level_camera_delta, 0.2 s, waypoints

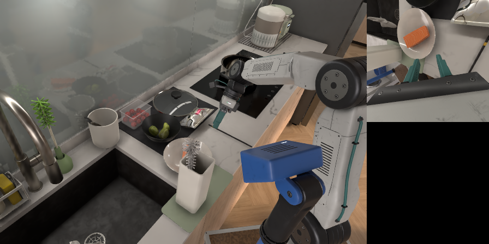R 188 669 775, -35 87 -34, 17 42 89, 42. Camera 808, 5 65 75, 100 -8 0

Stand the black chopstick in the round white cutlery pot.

R510534556513517475500
